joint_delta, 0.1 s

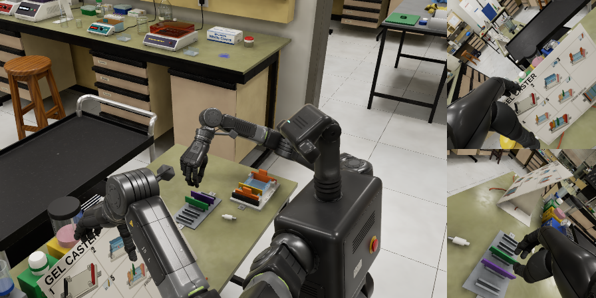R joints 86 28 -56 78 104 -87 -49, 544 -73 105, -2 7 -100, -12 99 8, 13, tips 15 33 124, 24 61 126, 6 61 125, -10 41 65, -22 39 59. L joints 49 117 0 107 116 -84 16, 340 438 334, 0 0 -100, -100 0 0, 96, tips 15 12 123, 21 -106 124, 4 -106 125, -13 -107 122, -28 -104 102. Torso joints 173. Base. Camera -233 829 975, 50 -68 -53, -80 -60 1

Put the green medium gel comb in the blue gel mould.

R493454487446474523474501t500500500i500501500m500500500r500499501l500500500 L500501501501501500501500 B500500500
